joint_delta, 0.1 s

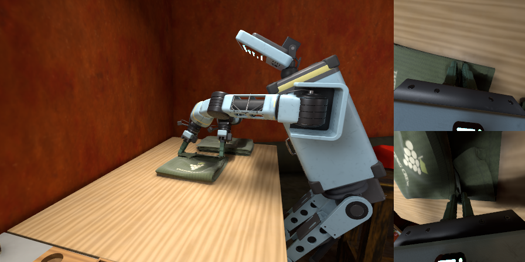R joints 95 40 -83 120 77 -69 77, 407 -64 49, 0 41 -91, 0 -91 -41, 13. L joints 118 -15 -118 51 79 -70 69, 633 -58 46, 43 21 -88, 0 -97 -23, 15. Torso joints 405. Base. Camera 190 1065 427, 29 -93 -21, -95 -30 1

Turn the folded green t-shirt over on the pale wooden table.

R498502501501499504498504 L500500501501500500501505 B500500500
